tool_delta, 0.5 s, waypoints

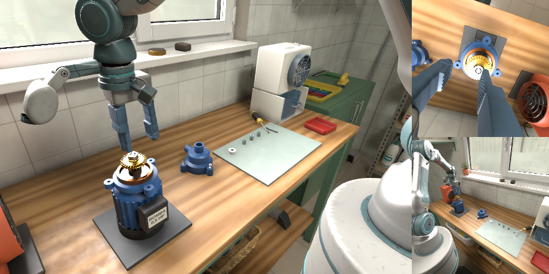R -159 286 453, 0 100 2, -73 1 -68, 50. Base. Camera 539, 2 50 86, 100 -3 0

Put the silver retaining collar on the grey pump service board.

R502509501499500499500 B501500500
